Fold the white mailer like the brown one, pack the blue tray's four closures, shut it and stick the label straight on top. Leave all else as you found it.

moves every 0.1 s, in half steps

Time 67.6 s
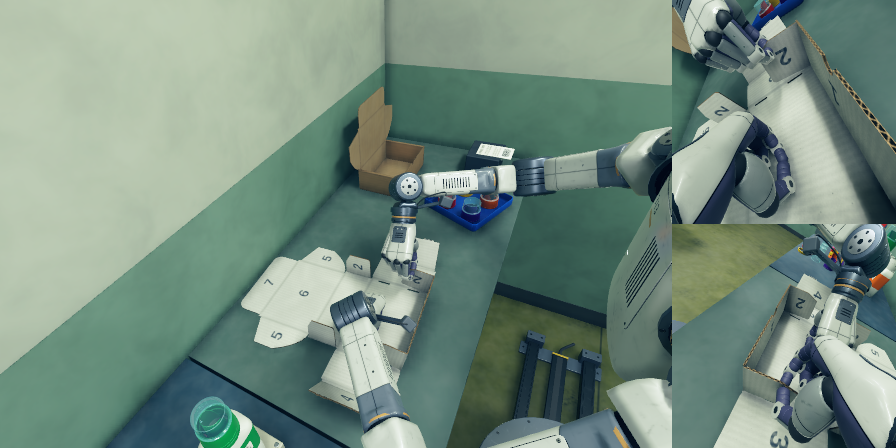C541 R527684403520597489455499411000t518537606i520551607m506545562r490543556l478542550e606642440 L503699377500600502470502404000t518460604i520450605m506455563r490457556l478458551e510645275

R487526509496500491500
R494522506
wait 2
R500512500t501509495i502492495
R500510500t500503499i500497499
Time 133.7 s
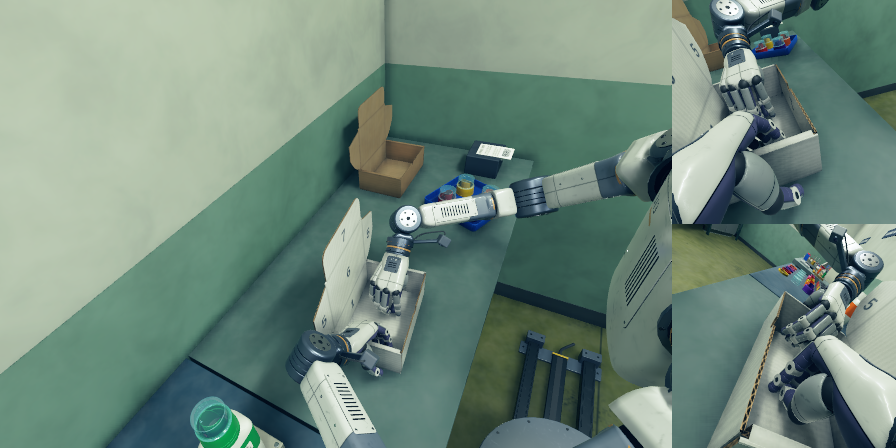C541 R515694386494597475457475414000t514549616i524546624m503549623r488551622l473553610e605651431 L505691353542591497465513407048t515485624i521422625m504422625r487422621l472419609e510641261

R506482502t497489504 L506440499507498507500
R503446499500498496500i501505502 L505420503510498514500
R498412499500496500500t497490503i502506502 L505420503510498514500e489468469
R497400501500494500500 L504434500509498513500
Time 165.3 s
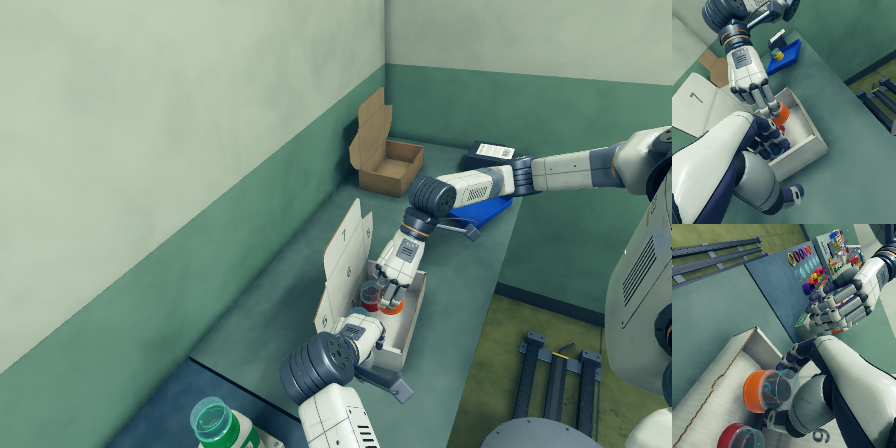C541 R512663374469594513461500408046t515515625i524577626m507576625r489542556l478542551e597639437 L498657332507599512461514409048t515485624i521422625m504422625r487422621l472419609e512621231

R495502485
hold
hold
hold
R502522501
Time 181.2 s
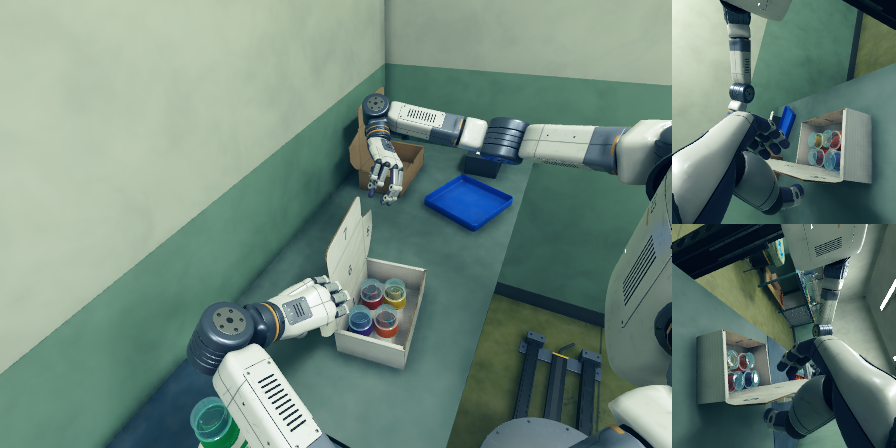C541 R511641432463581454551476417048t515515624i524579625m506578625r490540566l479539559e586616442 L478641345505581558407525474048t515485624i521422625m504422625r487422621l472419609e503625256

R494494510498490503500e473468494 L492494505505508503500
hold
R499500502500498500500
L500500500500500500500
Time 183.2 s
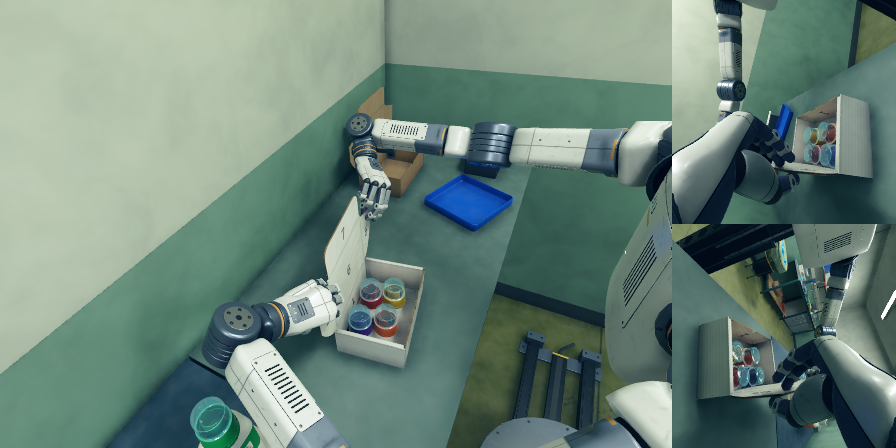C541 R504651427465580452554475420012t515531624i524560625m506558626r490540566l479539559e575614434 L478651353506581559407526475012t515470624i521445626m504442625r487431622l473442609e503630263

R509502496501512503500t500499500i500496500m500500499 L508500498501490503500t500501500i500506500m500505500l500505500
R523502491501520503500i500496500 L518500495501480503500t500495499i500502499m500500499e514504452
R531500489501524503500i500496500 L522500495502478504500t501485496i500505497m500500499r500502500
R527498487501524506500t501500500i500495500 L521500497502482504500t503478493i499507496m500503498
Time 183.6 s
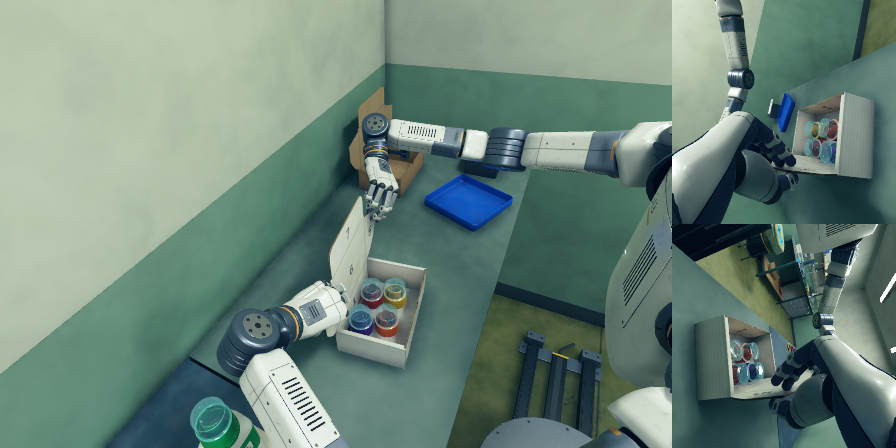C541 R508651425457580458543477413012t514529625i524555625m506558625r490540566l479539559e588622441 L481651352497580560410523464006t515467624i521451624m504441625r487431622l472446609e505631256

R523500486501524506500i500495500e577530532 L517502499502484504500m501506498r500504499
R522502488500524504500t501506499i499499500m500499500 L516502501502484504500t502485495i499505498m501509496r501505499l500501500
R524504485500526504500t501514496i499497498m500495498r500500498l500501498 L518502502502480504500i500505498
R523502482500528504500t502520494i498495497m500492497r500500497l501500497 L521500504502478504500t503485495l500501500
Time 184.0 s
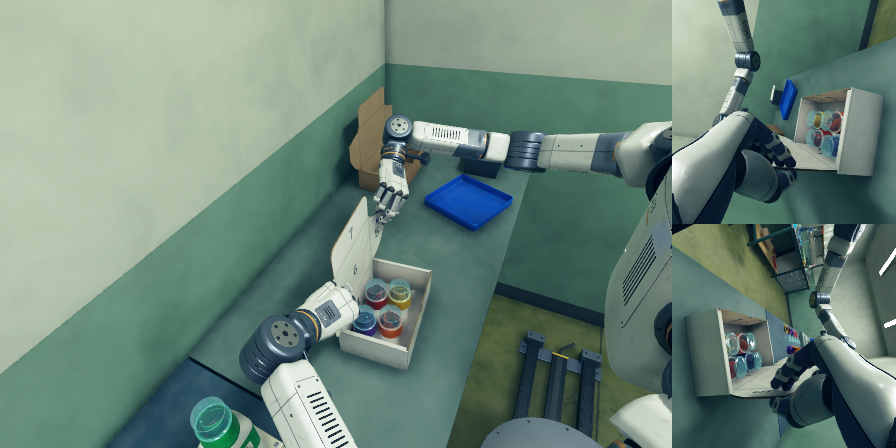C541 R512651423448579468527479406006t514533624i523550624m506557625r490540565l479539558e603628447 L484651352487579560414521453003t514465623i520452623m504442625r488433622l472447609e508632249

R523502479498530506500t503519494i498494497m499491496r500500497l501501497 L523502505503476502500t503484495m500508497l500501500
R521502478498532506500m499490495r500500497l501501497 L522502507503474502500r500503499
R520504477501532506500t502515495i499496498m499489495r500500497 L523504508504474505500
R516506475503532507500r500500497l500500498 L524506511503474507500i499506497m500507497l500501500
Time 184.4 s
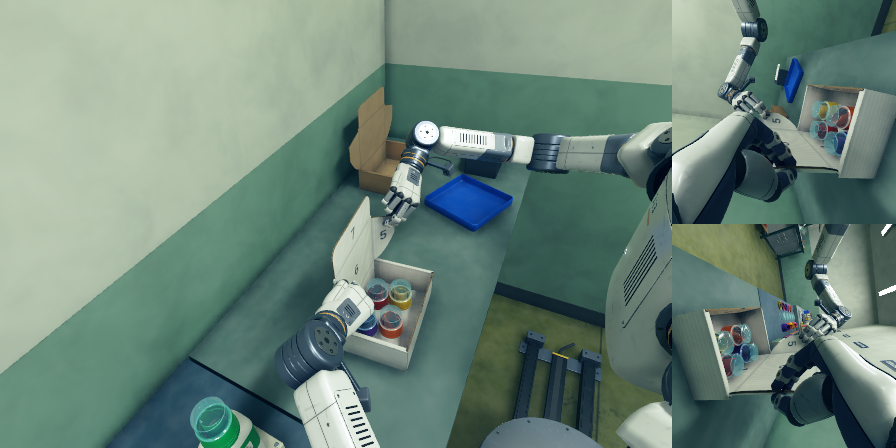C541 R516651418438577482505481402000t515536623i522548623m506555624r490540561l479540555e619632449 L488651354473577558424520438001t515464623i521452623m504444625r488436621l472448609e512632241

R516506472503534507500t502515495i500495498r500500497l500500498 L523508512503474507500
R516508472503534507500l500500498e558496509 L522510514503474507500
R513510473503532507500t503516495m499492497r500501497l500501498 L522510514503476507500
R508510472503532507500 L521510516502476508500
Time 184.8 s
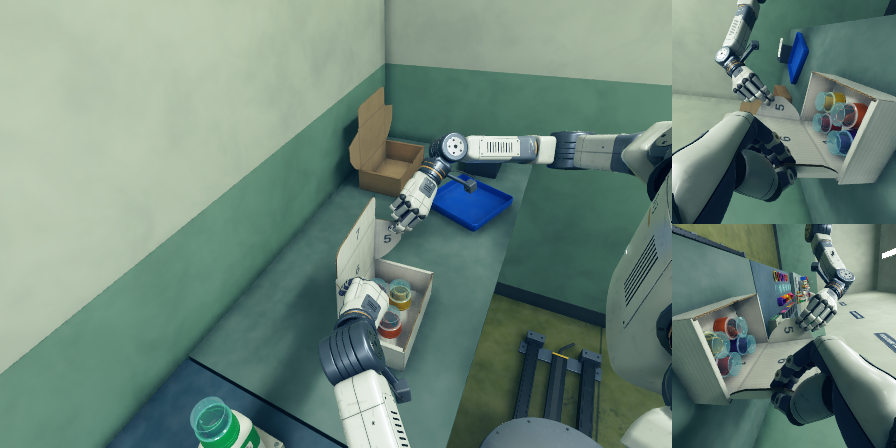C541 R519652413432574500482483403000t514537623i523548623m506554624r491541558l479541552e631632451 L493652356459574553435517426000t515464623i520451623m504446624r488436621l472449609e515632237

R506510473506532506500 L518512516502476508500t503485495i500508497m500504498
R506512473506532506500i498494498r499501499l500501499 L520512517502476508500
R507514474506528509500 L519512515502478508500
R506514475506526509500 L516514515502478511500i499510496l500501500
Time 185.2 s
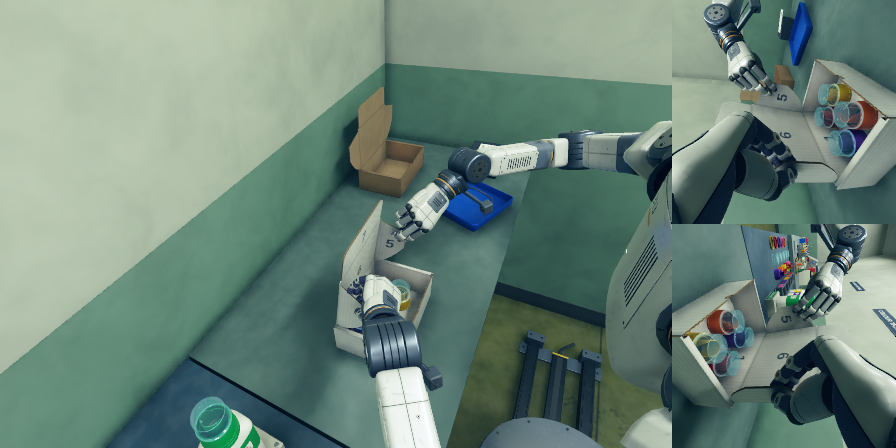C541 R521654408430569518463486408000t515537623i523548624m506553624r490542557l478542551e637632451 L496654358446571546448515416000t516463623i521451624m504447624r488436621l472449609e517636237

R504516474509526508500i498493496r500501499 L515514514501478513500
R503516476509526508500 L513516513501480513500
R504516479511524509500 L513518509501484513500t501486495i500511495m501501500
R506518483512520508500m500496497r500501499 L511518505500488514500
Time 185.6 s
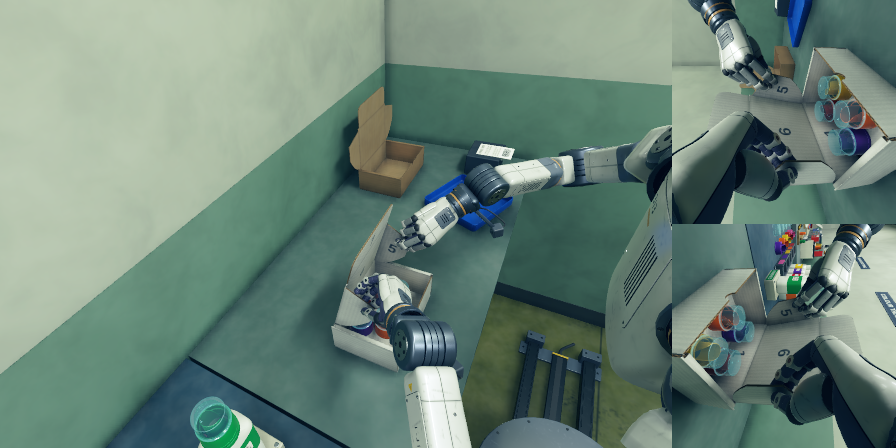C541 R522656404430563534448489415000t515537624i523549624m506551624r490542556l478542551e638641446 L500656360434564540457512410000t516463623i522451625m504448624r488436621l472450609e522645241

R508520484513518509500 L511520505499490516500e526534512
R509522487516518508500 L512524503498490518500i497510495m500502499e529534511
R513528487522516510500 L515530498497490524500
R518536487526512512500t501515494i497491496m500497499 L519538493495490530500
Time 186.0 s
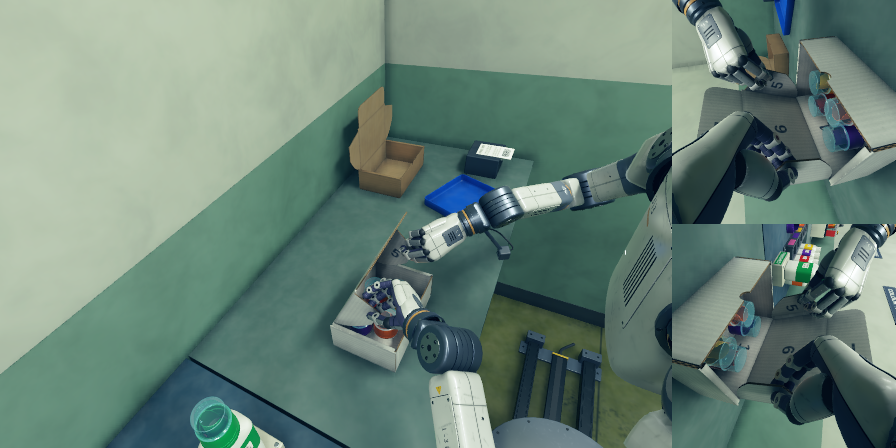C541 R525660401430552550439495421000t515537624i523549624m506551623r490543556l478542551e641652436 L502660360423553535463506407000t516463623i520450624m504449623r488436621l472450609e529653242

R520542491525502516500 L518542487499498531500
R522544495523494520500 L515544484504506531500
R521540504524488515500 L508540479502514527500
R518532509521484508500 L503530481498516522500
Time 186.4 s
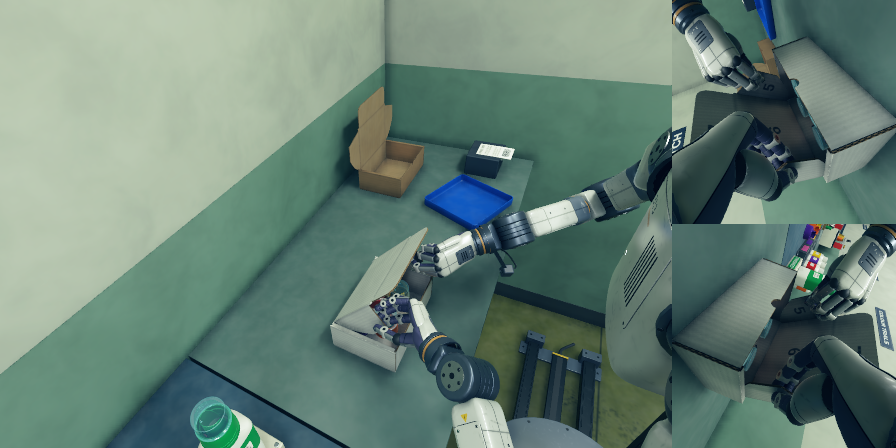C541 R529666400422534553444501417000t514537623i521550624m506551623r490543556l478542551e652655430 L505666356416536540457499410000t516463623i520450624m504449623r488436621l472450609e539656236

R508520510512488503500t502512496m500499500 L499518487497510512500i500512495
Rt502514495i499489495 L498510496498504503500
R501506506m500498499
R498506506501502498500
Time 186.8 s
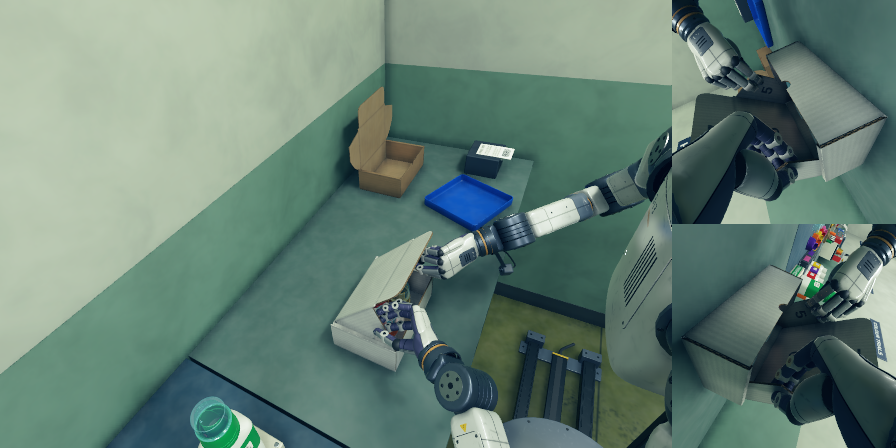C541 R530667400419531550448503415000t515537623i523550624m506551623r490543556l478542551e654653432 L505668356416533543454498411000t516463623i524451625m504449623r488436621l472450609e539654233

R498506506i497488494
hold
Lt500490497i497510496
L496502500t500497499i499503499m500501500
Lt500501500i500499500m500499500r500499500l500499500
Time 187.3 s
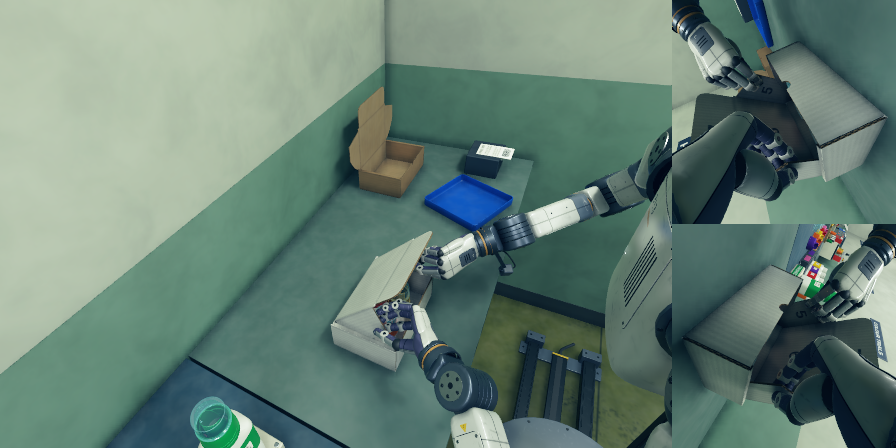C541 R530668400420531550448503415000t514537623i520550624m506551623r490543556l478542551e655653432 L505668356416533543454498411000t516464624i524450625m504449623r488436621l472450609e539654233

L496500500t500503500i501497500m500496500r500496500l500496500
Lt500505500i501494500m500494500r500494500l500495500
Lt500517500i501480500m500484501r500487501l500477500
Ri499487494m500499500 L500502500t499527501i500464498m500472502r500478502l499472501
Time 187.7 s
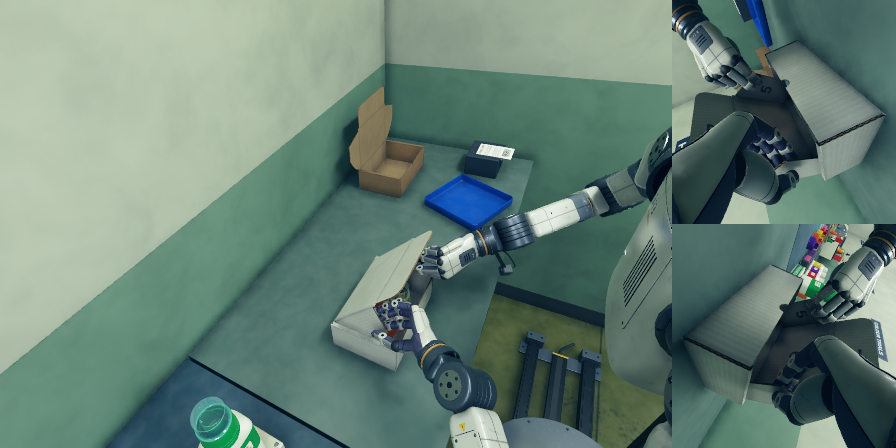C541 R530668401420531551447503415000t514537623i520550624m506551623r490543556l478542551e655653432 L505668355416533542454497411015t516471624i525442625m504441624r488429621l472441610e539654233

R500504504 Lt499535500i499465500m500468502r500466501l500464497
L503500499t500529500i498468500m500466502l500472495
Rt502507498i503491496m499498498 L513496494t500521498i497482500m500474500r500484499l501482495
L526490486i497492499r500494499l501490495
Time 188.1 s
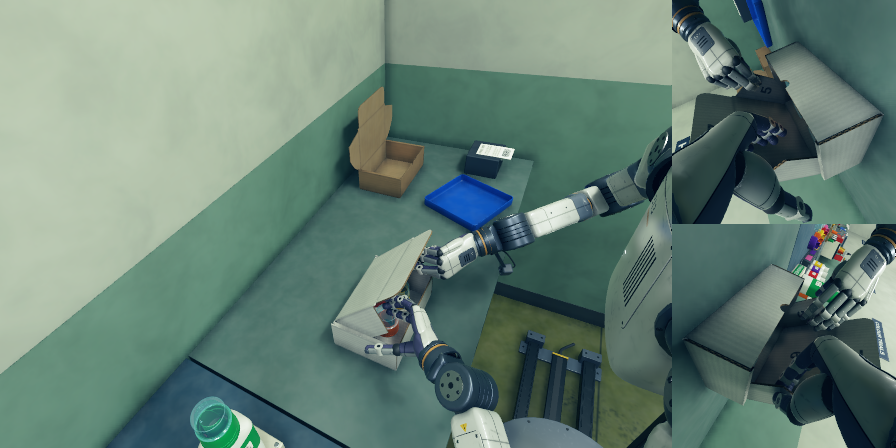C541 R530668401420532551447503415000t513537623i519550624m506551623r490543556l478542551e655653432 L506667355416533543454497411095t515509624i523398626m504399627r488396622l471402606e540654232

Rt502510497i502489495m500497498 L527484472498498492500i498496499l501494497
Rt501512496m500497499 L519482460495498482500
Rt501515495m500496499 L497482456492498471500
Ri496490495m500497499 L480482454491498466500
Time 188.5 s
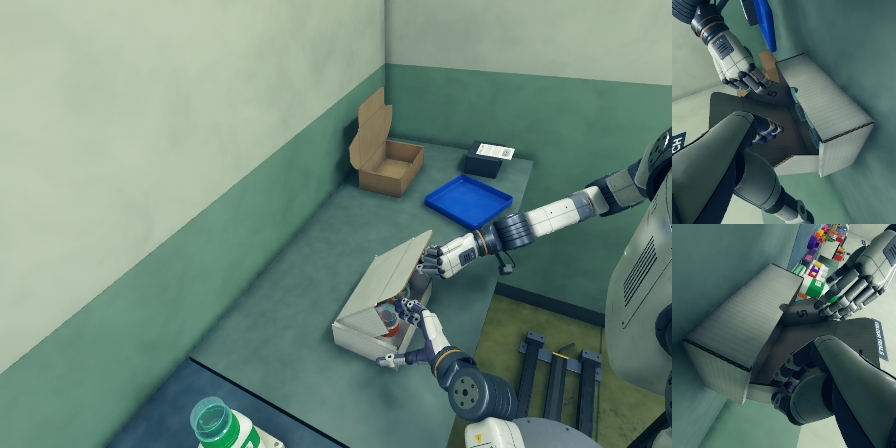C541 R530668401420531551447503415000t514536624i525549624m506550623r490543556l478542551e654653432 L510664347420544540455499411096t515512623i521394624m504394626r488393622l472397603e537646225

Rt502515495 L471482453490498463500
L470482455490498463500
L470480462492494464500
L471480474497488465500
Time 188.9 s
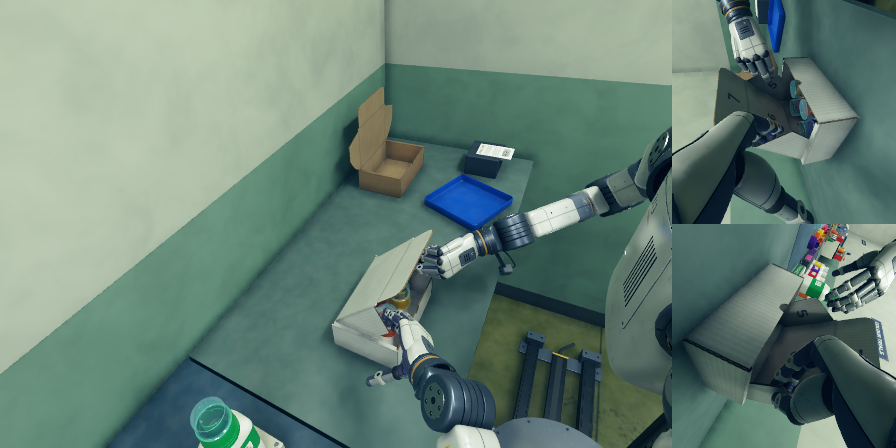C541 R530668401420532551447503415000t514536624i524549624m506550623r490543556l478542551e655653432 L504661337434566535457505410096t515512623i521394624m504394626r488393622l472397603e528627218

Ri496489494 L475478491500482467500
L476478504502478471500
L477478509504476472500
Rt504511496i500489495m499499499 L476476511504474472500
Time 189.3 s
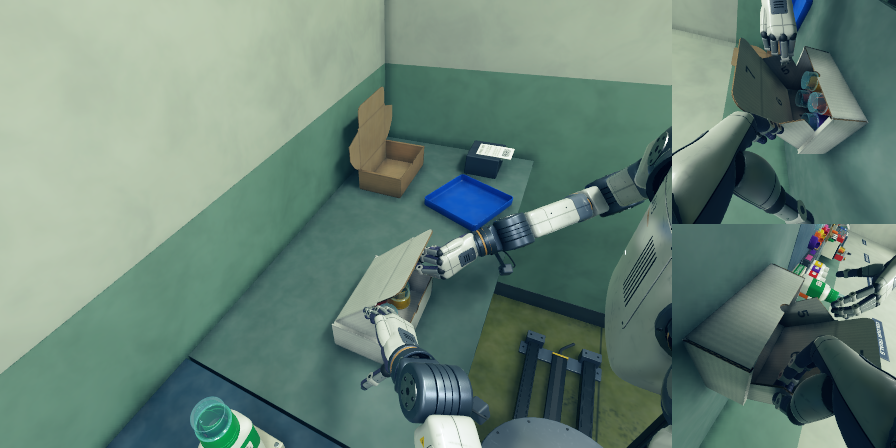C541 R530668401420532551447503415000t512536623i519549623m506550623r490543556l478542551e655653432 L499657337446580527474514405096t515512623i521394624m504394626r488393622l472397603e525625220

Rt504508498i502491497m499500500 L479476510504474472500
L476476511506474473500
Rt503511497i499491496m500499500 L476478511506476473500
Rt503513496i497490495m500498499 L476478511504476472500
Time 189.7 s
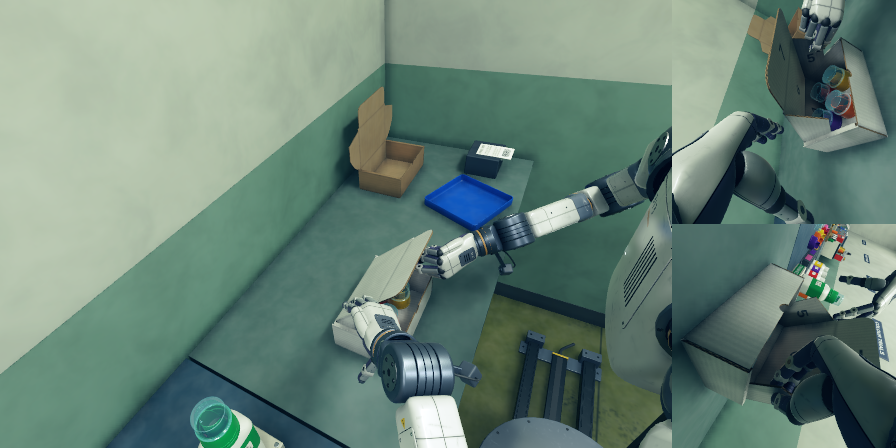C541 R530668401420532551447503415000t514536624i524549624m505551623r490543556l478542551e654653432 L495652339459589521495521402096t515512623i521394624m504394626r488393622l472397603e521629225

Rt503515495m500497499 L479478510503474473500
Ri497489495 L484478511502474475500
Rt503516494i496488494m500496498 L493482515501472477500
L505486518498468477500
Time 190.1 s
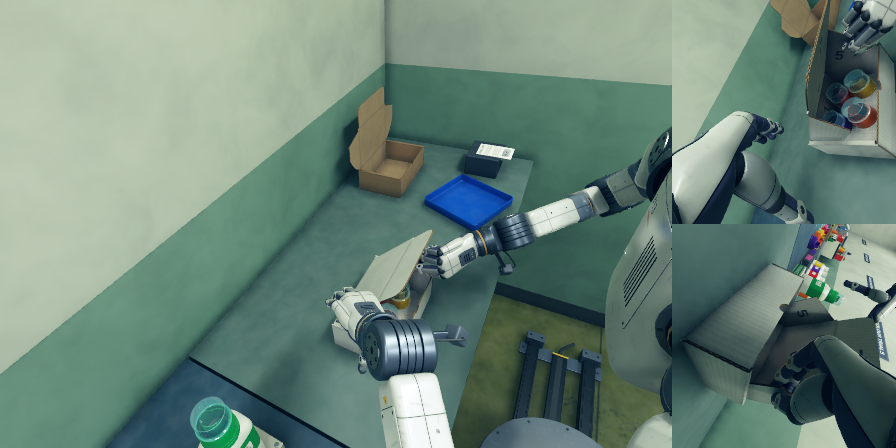C541 R530668401420532551447503415000t514536624i522549624m506550623r490543556l478542551e654653432 L492648341473595515518521404096t515512623i521394624m504394626r488393622l472397603e517632232

L513488520496468481500
Rt504513497i501488495m500498500 L518488521495468482500
Rt505510497i503490496m500499500 L518490521493468481500
Rt505511497i501490496 L518490521493468481500
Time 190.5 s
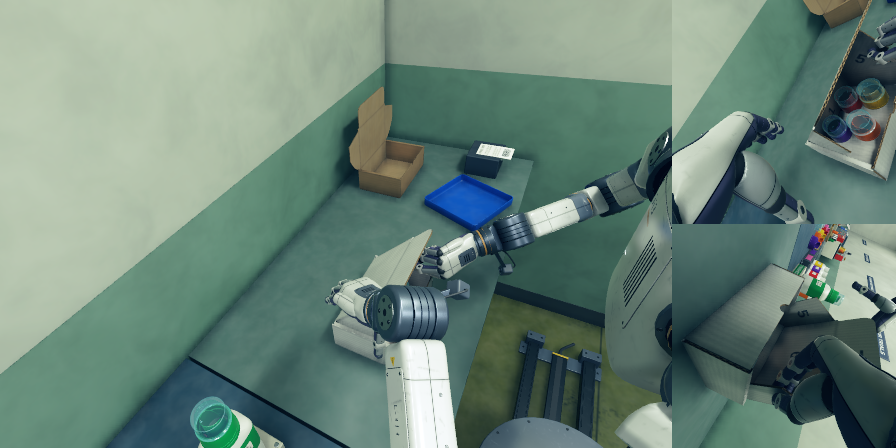C541 R530668401420532551447503415000t514536624i522548624m506550624r490543556l478542551e654653432 L496646344485599507543513411096t515512623i521394624m504394626r488393622l472397603e513636244

Rt503514496i498490495m500498499 L517490522493468481500
Rt502516495i497489495m500497499 L517490522494468480500
Rt503517494i498488494m500497498 L518492523494468480500
L522492528495470482500
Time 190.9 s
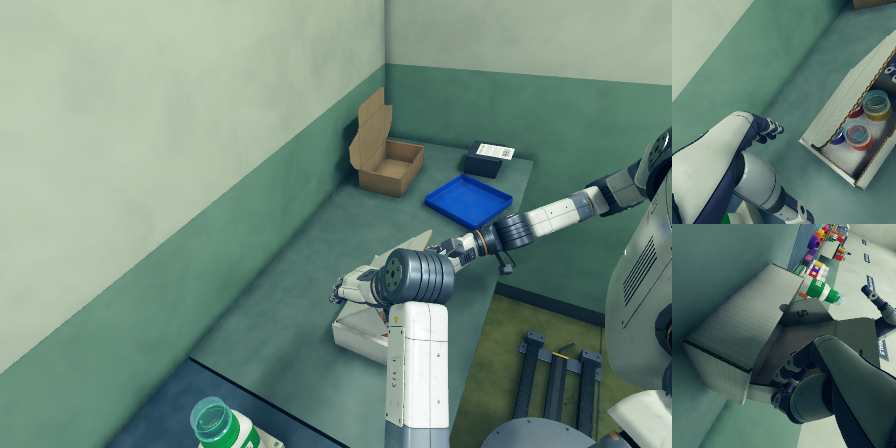C541 R530668401420532551447503415000t515536624i526548624m506550623r490543556l478542551e654653432 L500644349498600500564501423096t515512623i521394624m504394626r488393622l472397603e509639259

L537498550494474487500
L551502576496478491500e479486600
L561506591497484493500e470460595
L559508590497488498500e469446589
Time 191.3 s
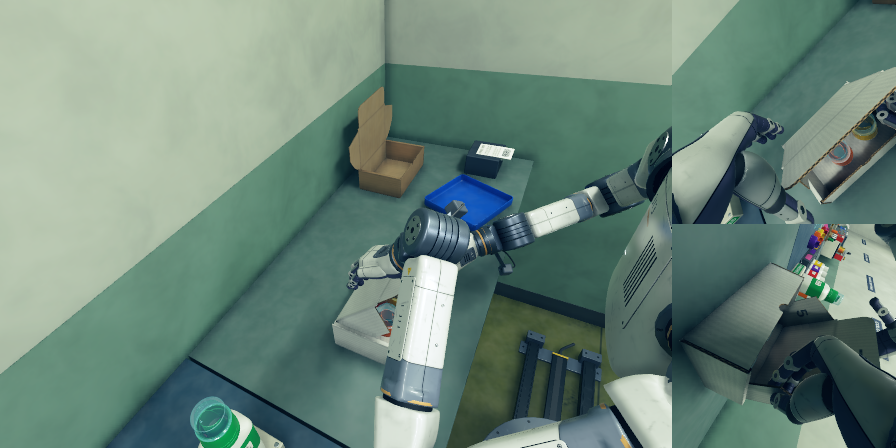C541 R530668401420532551447503415000t515535624i526547624m506549623r490543556l478542551e654653432 L510644362506600498576494435096t515512623i521394624m504394626r488393622l472397603e504636278

L551510576498492499500e477448578
Rt503517494i493488494m500498499 L539506561500494500500e485456561
L529504544501496498500e491466544
L519502529e496478528
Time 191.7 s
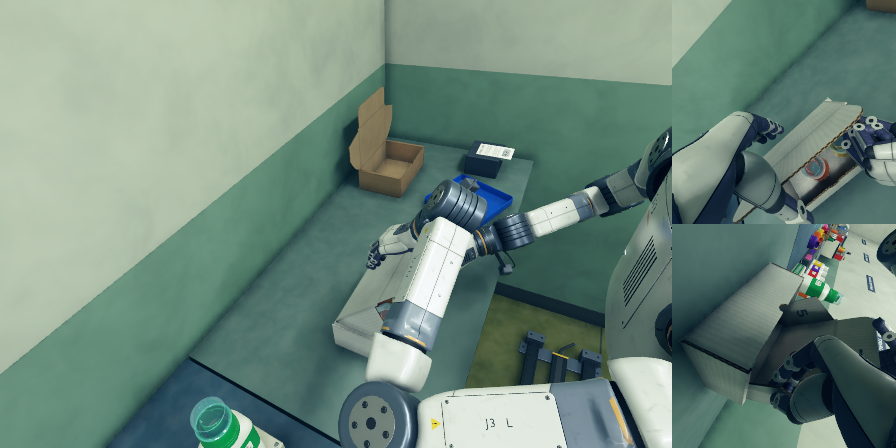C541 R530668401420532551447503415000t515535624i526547624m506549623r490543556l478542551e654653432 L520645376506600497579493439096t515512623i521394624m504394626r488393622l472397603e501626292

L509502513e499490513
hold
hold
hold
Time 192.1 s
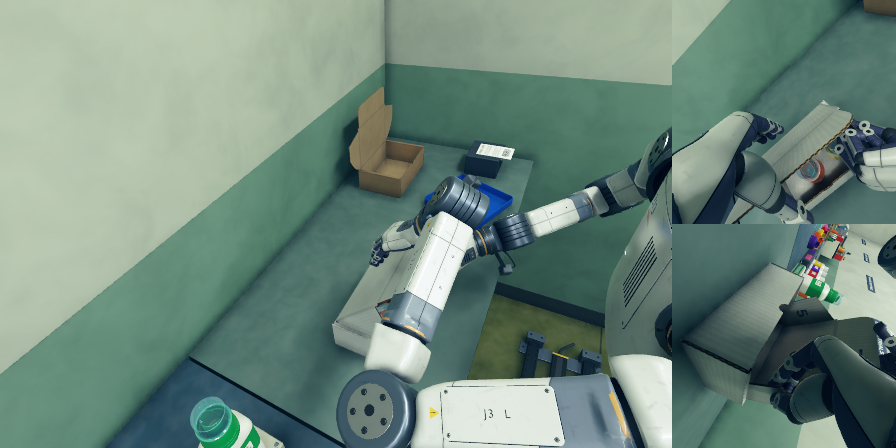C541 R530668401420532551447503415000t515535624i526547624m506549623r490543556l478542551e654653432 L521646377507600497579493439096t515512623i521394624m504394626r488393622l472397603e501625294

Rt504517494i493487493m499499500 Lt500501500i500498500
Lt500506497i500492496m500496497r500498499l500498499
Lt500515492i500484490m500487492r500491495l499494496
Lt501520487i500479485m500484489r500484489l498487491
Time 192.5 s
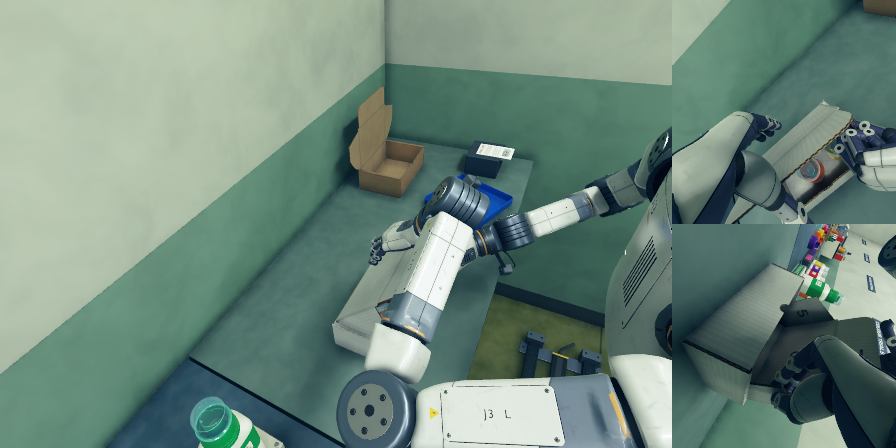C541 R530668401420532551447503415000t514536624i523548624m505550624r490543556l478542551e655653432 L521646377507600498579493439096t515523618i521384619m504385620r488388619l472394601e501625294

Lt500517487i500484487m500485489r500482487l498485488
Lt500510491i500490491m500488490r500489491l498484485
Lt499504496r500491493
Lt497501498m500495496l499494493
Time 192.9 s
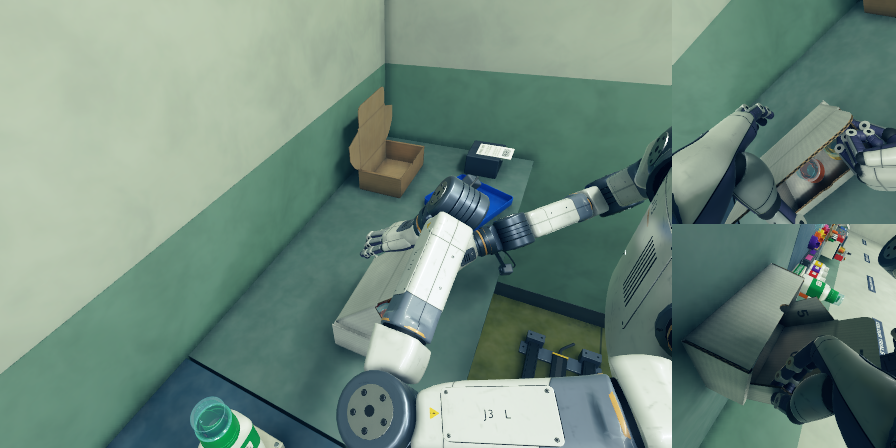C541 R530668401420532551447503415000t514536624i523548624m505550624r490543556l478542551e654653432 L521646377507600498579493439096t515536607i521371607m504371609r488371606l470377586e501625294

Lt500500499m500498499
Rt503508498i498493497 L503504499500498500500t501493507i500511509m500510509r500505505l502505505
Rt500501500i500499500m500499500 L508508498t502491508i500502501m500501500r500506505l502504505e498494499
Rt500498500i500502500m500502500 L520514494t501487508i500508504m500504501r500507505l502505505e495488497
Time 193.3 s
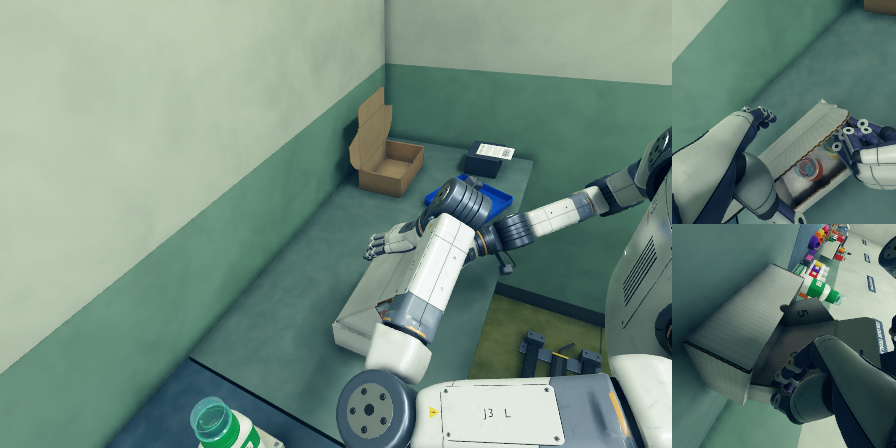C541 R530668401420532551447503415000t514534625i523549625m505550624r490543556l478542551e655653432 L522647377507600498579493440096t515529613i521376611m504374612r488375610l471379589e501625294

Rt500496500i500504500m500505500 L529522488498500499500t500498501i500505504m500505504r500507505l501503503e497492498
Rt501490499i501515500m500514500r500499502l500499501 L535526487i500502503m500503504l501503504e502504501
Rt501477499i501526500m500525501r500497503l501497503 L534524488499498497500t500503499i500502503m500503504e502506501
Rt501469500i500529501m500531502r500498506l500498505 L527520491t500500501i500499499m500503502e499496502
